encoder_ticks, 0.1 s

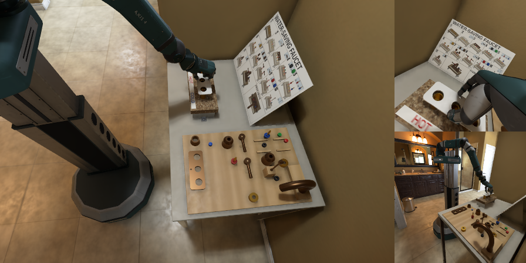R joints -101 81 70 -10 23, -91 661 139, -25 4 -97, 14 99 0, 25, tips 15 18 124, 15 73 125, 6 44 68. Torso joints 965. Base. Camera 484 485 772, -45 12 -88, 22 97 2
904,2965,2844,1933,2315,25,15,18,124,15,73,125,6,44,68,965,0,0,2048

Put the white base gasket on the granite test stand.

905,2971,2840,1930,2314,10,15,22,124,16,69,125,6,44,68,965,0,0,2048
